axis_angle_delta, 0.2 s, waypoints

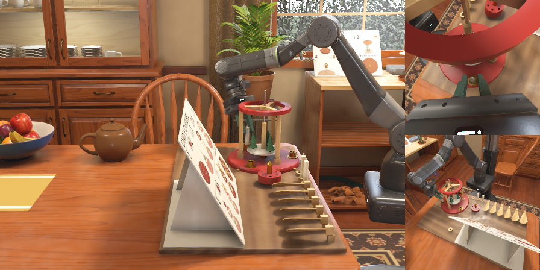R 593 -40 867, -34 38 -86, 75 67 0, 24. Base. Camera 375 1691 1382, 21 -93 -29, -98 -21 -1

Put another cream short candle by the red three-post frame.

position: 0.2 -0.2 0.3; rotation: -0.88 0.40 -0.24 0.1
base: 0.0 0.0 0.0
